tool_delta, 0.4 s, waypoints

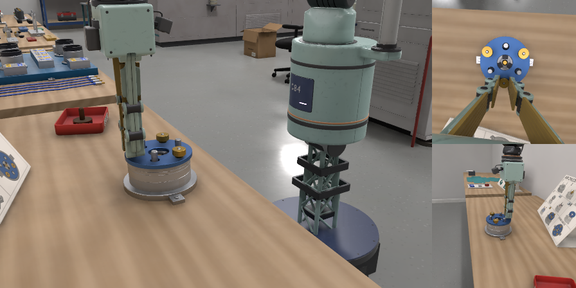R -155 282 722, 0 100 0, 38 0 -93, 23. Camera 1231, 0 37 93, 100 1 0

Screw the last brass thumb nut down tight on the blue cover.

R500500500500500574492
